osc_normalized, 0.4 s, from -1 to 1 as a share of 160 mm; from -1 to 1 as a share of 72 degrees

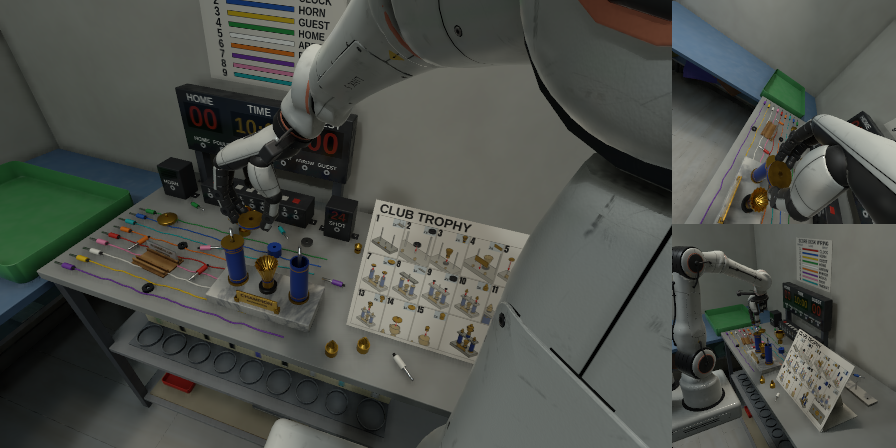R 440 347 266, 0 1 -100, 18 98 1, 40, tips 21 34 176, 34 96 178, 9 95 178, -14 61 79, -31 60 72. Base. Camera 21 93 634, 77 16 -62, 27 -96 8

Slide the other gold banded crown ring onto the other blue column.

[0.129, -0.444, -0.029, 0.000, 0.000, 0.000, 0.63, 0.000, 0.000, 0.000, 0.000, 0.000, 0.000, 0.000, 0.000, 0.000, 0.000, 0.000, 0.000, 0.000, 0.000, 0.000, 0.000, 0.000, 0.000]
